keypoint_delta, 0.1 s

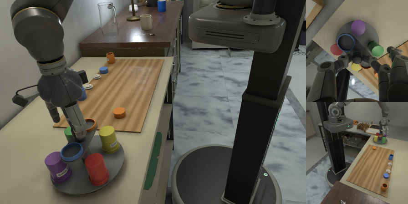R -239 372 443, 0 100 0, -60 0 80, 25, tips 0 -24 175, 30 94 176, 0 24 177, -30 96 176. Base. Camera 533, -4 56 83, 100 8 0

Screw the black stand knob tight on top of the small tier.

R501499500491501511509500489t500511496i500500500m500484494r500498500
